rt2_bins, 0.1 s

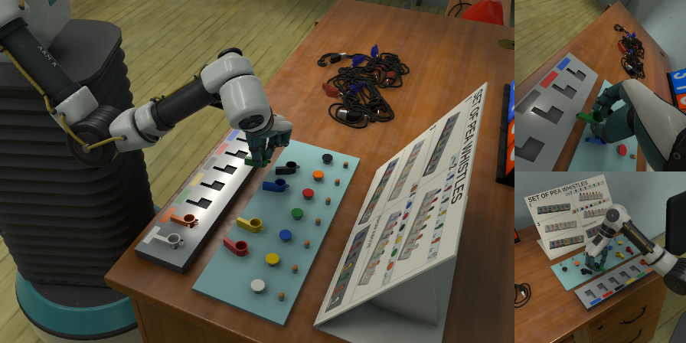R 532 -204 66, 0 0 -100, 35 94 0, 17, tips 15 31 124, 24 63 125, 7 63 125, -10 41 57, -22 41 52. Camera 570 -971 701, -5 75 -66, 100 7 0

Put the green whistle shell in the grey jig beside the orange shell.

0 115 115 128 128 127 124 248 128 128 128 128 128 128 128 128 128 128 128 128 128 128 128
